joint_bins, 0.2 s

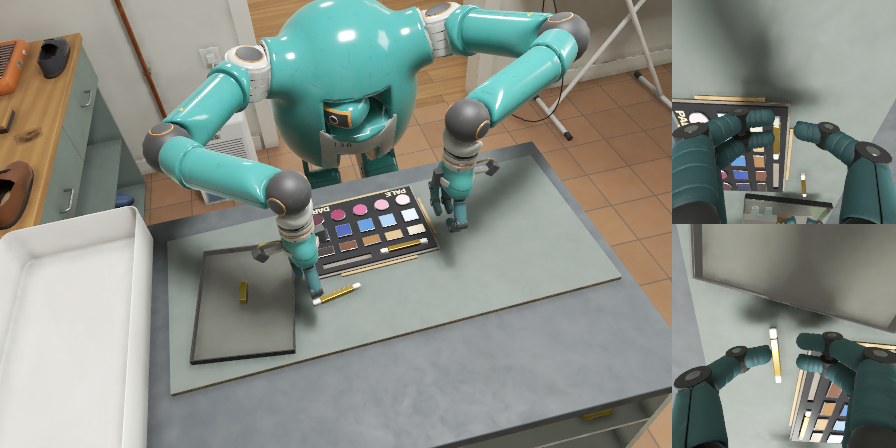R joints 110 62 -70 83 -84 96 38, 578 -209 67, 0 0 -100, -99 -16 0, 22, tips 0 -20 130, 12 19 131, -12 19 131. L joints 126 56 -86 92 -70 82 62, 524 81 87, -1 -10 -100, 100 0 -1, 17, tips 0 18 129, 12 -17 130, -12 -16 130. Torso joints 401. Base. Camera 1187 -213 877, -67 8 -74, 22 97 -10

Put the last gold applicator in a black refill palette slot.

129 117 127 124 125 126 135 46 128 128 128 128 128 128 128 128 128 124 147 127 130 125 136 110 34 128 128 128 128 128 128 128 128 128 128 128 128 128
